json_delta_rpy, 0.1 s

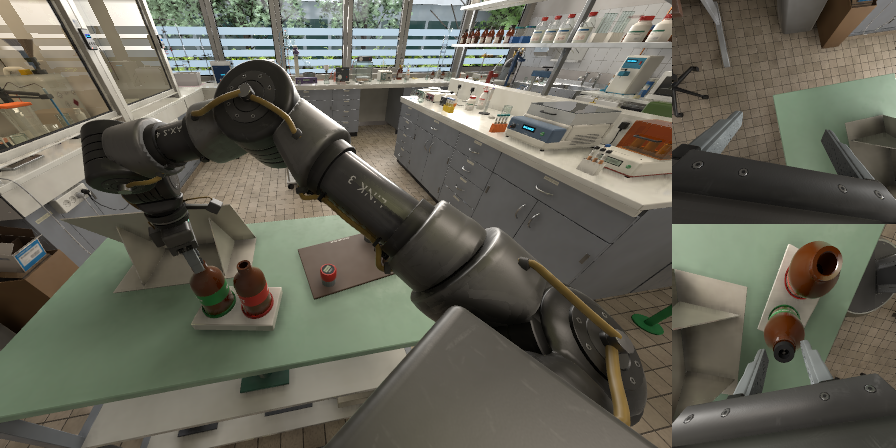R 608 -28 218, 0 0 -100, -100 6 0, 46. L 668 444 349, 31 23 -92, 60 -80 0, 110. Head -39 38. Camera 117 -55 616, 60 -50 -62, -64 -77 0

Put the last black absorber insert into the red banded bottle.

{"right": {"position": {"x": -0.5, "y": -0.7, "z": 6.9}, "rotation": {"roll": 0.0, "pitch": 0.0, "yaw": -0.3}}}
